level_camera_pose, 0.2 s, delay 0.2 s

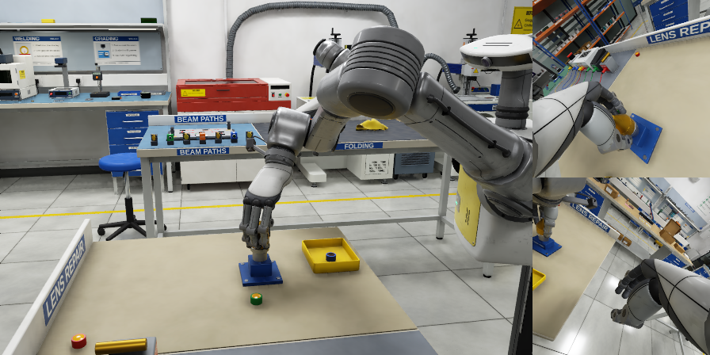R 106 270 1182, 0 100 0, -100 0 -6, 30, tips 15 28 134, 25 74 135, 7 74 135, -11 75 131. L -14 375 869, -1 100 1, 40 -1 91, 41, tips 14 -22 134, 25 -79 135, 7 -80 135, -11 -80 131. Camera 1282, 0 28 96, 100 0 0
R526567546500600500400500494030t500500500i500500500m500500500r500500500 L496594467499600501540499591041t500500500i500500500m500500500r500500500

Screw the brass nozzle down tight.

L497594467501600500478501598041
